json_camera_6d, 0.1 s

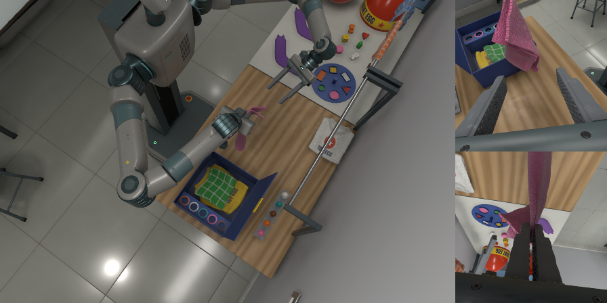R 76 -145 1267, 33 -25 91, -83 -53 16, 5. L 203 -242 1353, -67 60 43, -55 -80 25, 72. Base. Camera 1586, 1 -30 -95
{"right": {"position": [0.076, -0.145, 1.267], "rotation": [-0.441, 0.809, 0.389, -0.833, -0.530, 0.158], "gripper": 0.005}, "left": {"position": [0.203, -0.242, 1.353], "rotation": [-0.493, 0.076, -0.867, -0.555, -0.795, 0.246], "gripper": 0.072}, "base": [0.000, 0.000, 0.000]}

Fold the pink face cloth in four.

{"right": {"position": [0.076, -0.145, 1.267], "rotation": [-0.442, 0.808, 0.390, -0.833, -0.531, 0.154], "gripper": 0.000}, "left": {"position": [0.198, -0.224, 1.336], "rotation": [-0.561, 0.035, -0.827, -0.448, -0.853, 0.267], "gripper": 0.072}, "base": [0.000, 0.000, 0.000]}
